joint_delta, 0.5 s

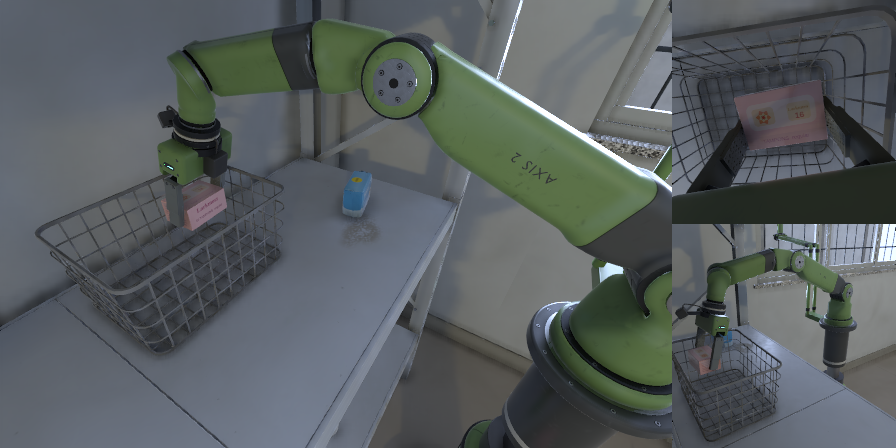R joints -8 60 41 -21 74 159, 628 84 111, 27 3 -96, 14 -99 1, 86. Camera 174 369 427, 41 -70 -59, -85 -53 3

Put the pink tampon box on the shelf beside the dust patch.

R584400533561543270498
